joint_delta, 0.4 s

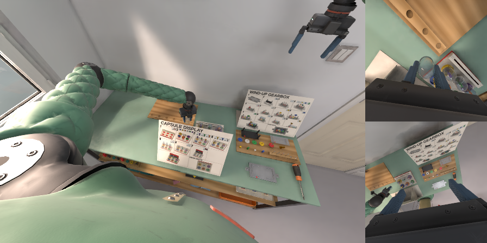R joints 105 44 -93 91 -80 97 -133, 851 -253 594, 0 0 -100, 0 -100 0, 110. L joints 73 48 -103 108 69 -70 105, 678 212 114, 0 0 -100, 64 -77 0, 38. Torso joints 866. Base. Head 22 52. Camera 136 28 838, 56 23 -79, 37 -93 0

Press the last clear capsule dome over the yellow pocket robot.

R500500500501500500500500 L491432503523479473591498
